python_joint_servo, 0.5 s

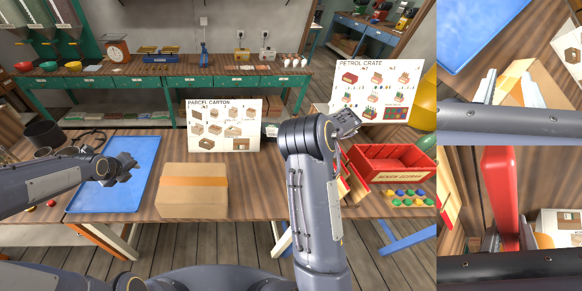R joints -21 54 -77 78 63 61 111, 596 -390 1041, 39 7 -92, -17 99 0, 22. L joints 29 3 15 123 -25 17 46, 451 319 1065, 57 -1 -82, 58 -70 41, 35. Torso joints 577. Base. Head 0 45. Camera 55 0 1594, 71 0 -71, 0 -100 0
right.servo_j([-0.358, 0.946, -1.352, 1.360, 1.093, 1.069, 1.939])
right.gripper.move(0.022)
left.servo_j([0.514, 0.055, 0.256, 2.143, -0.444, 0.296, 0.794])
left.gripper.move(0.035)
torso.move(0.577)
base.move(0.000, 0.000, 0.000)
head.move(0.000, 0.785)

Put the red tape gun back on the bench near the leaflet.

right.servo_j([-0.209, 1.118, -1.129, 1.424, 1.330, 0.830, 1.714])
right.gripper.move(0.000)
left.servo_j([0.515, 0.054, 0.256, 2.143, -0.441, 0.295, 0.792])
